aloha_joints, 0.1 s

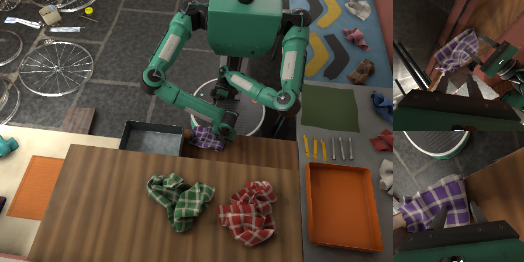R joints 87 18 -109 96 -95 75 -84, 540 -35 15, -3 -8 -100, 30 95 -8, 57. L joints 80 -2 -120 125 10 -105 -120, 414 -93 75, 85 -23 -47, 52 38 76, 41. Torso joints 577. Base. Camera 1162 -67 1277, -46 -7 -88, -13 99 -1
[1.389, -0.030, -2.102, 2.176, 0.168, -1.836, -2.097, 0.37, 1.518, 0.317, -1.902, 1.670, -1.650, 1.310, -1.463, 0.52, 0.577, 0.000, 0.000, 0.000]

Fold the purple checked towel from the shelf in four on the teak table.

[1.389, -0.031, -2.102, 2.176, 0.168, -1.836, -2.097, 0.37, 1.517, 0.318, -1.902, 1.670, -1.650, 1.310, -1.464, 0.41, 0.577, 0.000, 0.000, 0.000]
